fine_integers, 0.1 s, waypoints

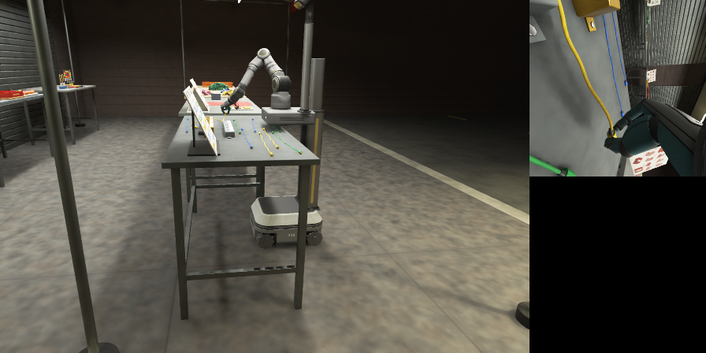R 412 -205 883, -13 -61 -78, 97 -23 2, 2, tips 13 29 105, 13 50 106, 6 37 54. Base. Camera 528 2264 1203, -15 -94 -31, -99 15 2
41226,-20461,88342,20561,16177,-7058,203,1277,2911,10450,1305,5025,10587,582,3725,5352,0,0,0

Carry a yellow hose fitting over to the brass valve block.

44532,-20586,97687,23014,12696,-3457,0,1430,4450,9907,1568,3357,9946,582,3743,5236,56,-94,-1
